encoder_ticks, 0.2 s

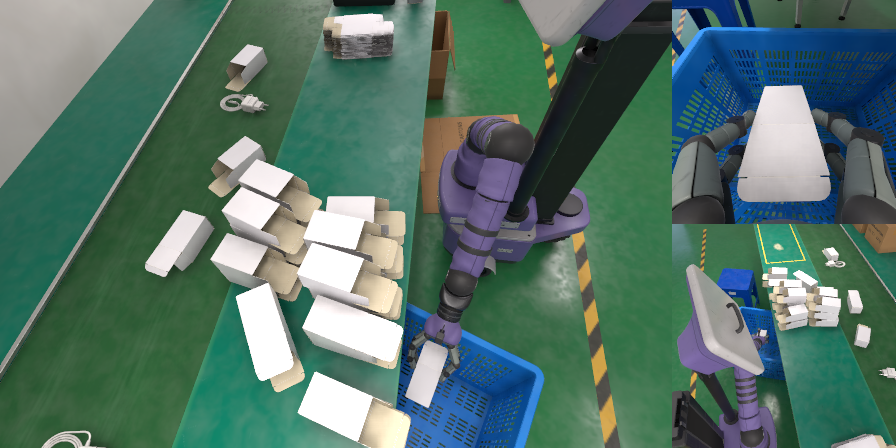R joints -90 43 -10 101 8 -11 92, 176 684 413, 21 73 -66, 96 -27 0, 59, tips 18 -38 146, 18 37 147, -18 37 146, -18 -38 146. Torso joints 22. Camera 252 905 1453, 20 -51 -84, -97 -19 -12
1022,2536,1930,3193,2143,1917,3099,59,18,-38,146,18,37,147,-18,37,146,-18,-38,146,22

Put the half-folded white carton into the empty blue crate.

1035,2612,1930,3093,2161,2018,3098,44,18,-33,146,18,30,146,-18,31,146,-18,-31,145,22
